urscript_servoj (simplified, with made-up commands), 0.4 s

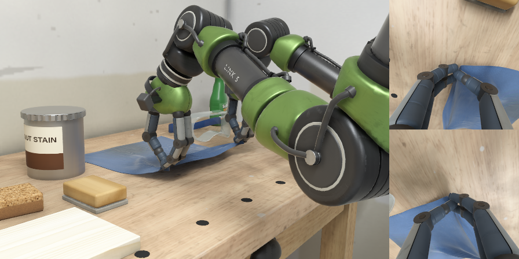R joints -2 15 105 -13 -81 -162, 600 -227 43, 0 0 -100, -95 31 0, 0, tips 0 -2 143, 12 0 146, -12 0 145. L joints -24 19 99 -19 -82 -154, 591 35 43, 0 0 -100, 99 10 0, 0, tips 0 8 144, 12 -1 145, -12 -2 145. Torso joints 623. Camera 95 594 247, 60 -77 -19, -79 -62 2
right: servoj([-0.0347, 0.2626, 1.8246, -0.2217, -1.4220, -2.8350])
right: rq_move(255)
right: set_thumb([0.000, -0.002, 0.143])
right: set_index([0.012, 0.000, 0.146])
right: set_middle([-0.012, 0.000, 0.145])
left: servoj([-0.4128, 0.3331, 1.7220, -0.3238, -1.4331, -2.6843])
left: rq_move(255)
left: set_thumb([0.000, 0.008, 0.144])
left: set_index([0.012, -0.001, 0.145])
left: set_middle([-0.012, -0.002, 0.145])
set_torso([0.623])

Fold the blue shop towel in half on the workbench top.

right: servoj([-0.0387, 0.1471, 2.0328, -0.2229, -1.5124, -2.8520])
right: set_thumb([0.000, 0.022, 0.126])
right: set_index([0.012, -0.023, 0.131])
right: set_middle([-0.012, -0.020, 0.133])
left: servoj([-0.4604, 0.2350, 1.9143, -0.3493, -1.5355, -2.6763])
left: set_thumb([0.000, -0.020, 0.126])
left: set_index([0.012, 0.019, 0.133])
left: set_middle([-0.012, 0.019, 0.133])
